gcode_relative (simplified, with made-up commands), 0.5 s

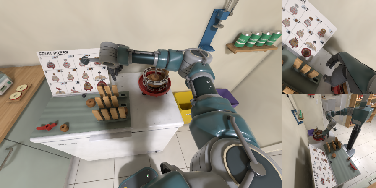R 609 -116 204, 0 0 -100, 95 -30 0, 28, tips 15 26 125, 23 68 126, 6 68 126, -9 40 66, -21 39 59. Base. Camera 123 -37 614, 56 -29 -77, -45 -89 0

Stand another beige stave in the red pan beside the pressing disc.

G91 G1 X1.4 Y13.7 Z-37.8 A-0.2 B-0.2 C-1.8 S27.7
